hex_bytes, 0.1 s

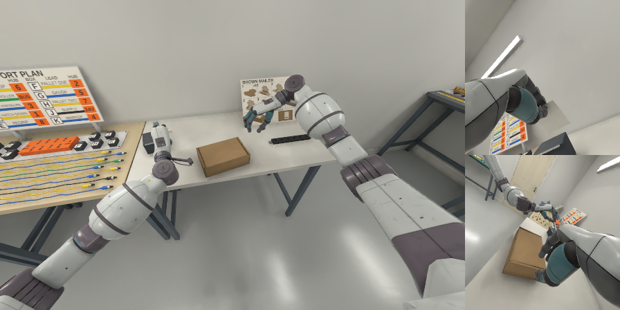R 111 457 642, -26 97 -4, -96 -26 -13, 31, tips 22 32 153, 30 84 155, 6 84 155. L -335 453 610, -36 40 84, 17 92 -36, 0, tips 21 -51 152, 28 -65 155, 6 -66 154. Base. Head -7 45. Camera 1481, 0 71 71, 100 0 0

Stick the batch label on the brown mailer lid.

800800800800800800BBF800800800800800800800800800905840768800800800FFF800800800800800800800800800800800800800800
